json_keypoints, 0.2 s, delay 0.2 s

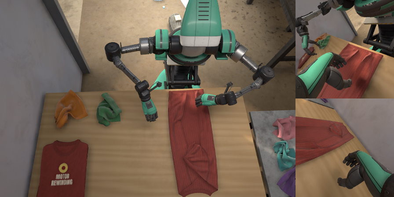R 497 -264 928, 1 -1 -100, 90 44 0, 51, tips 15 14 124, 21 80 125, 4 80 126, -13 81 121, -28 83 109. L 424 72 922, -1 0 -100, 36 93 -1, 51, tips 15 -14 124, 21 -80 125, 3 -80 125, -12 -81 122, -27 -82 110. Base. Camera 941 -292 2176, -40 0 -92, 0 100 0
{"right": {"points": [495.9, -263.7, 1047.8, 464.7, -279.8, 927.6, 528.8, -248.8, 927.9], "thumb": [14.7, 13.7, 124.2], "index": [21.2, 79.8, 125.3], "middle": [3.6, 80.1, 125.5], "ring": [-12.8, 80.8, 121.5], "little": [-27.7, 82.5, 109.5]}, "left": {"points": [425.2, 72.3, 1041.6, 437.0, 104.8, 921.4, 411.8, 38.7, 921.8], "thumb": [14.7, -14.0, 124.5], "index": [21.3, -79.8, 125.4], "middle": [3.5, -79.6, 125.2], "ring": [-12.4, -80.5, 121.9], "little": [-27.3, -82.2, 109.5]}, "base": [0.0, 0.0, 0.000]}

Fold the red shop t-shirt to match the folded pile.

{"right": {"points": [496.2, -263.8, 1047.3, 464.8, -279.9, 927.2, 528.9, -248.9, 927.4], "thumb": [14.8, 14.4, 124.2], "index": [21.2, 79.5, 125.3], "middle": [3.6, 79.9, 125.5], "ring": [-12.8, 80.4, 121.5], "little": [-27.6, 82.2, 109.4]}, "left": {"points": [425.4, 71.4, 1040.0, 437.1, 105.0, 920.0, 411.8, 38.7, 919.9], "thumb": [14.8, -14.0, 124.5], "index": [21.2, -80.0, 125.4], "middle": [3.5, -79.7, 125.2], "ring": [-12.4, -80.0, 121.9], "little": [-27.1, -81.8, 109.5]}, "base": [-0.1, 0.0, 0.000]}
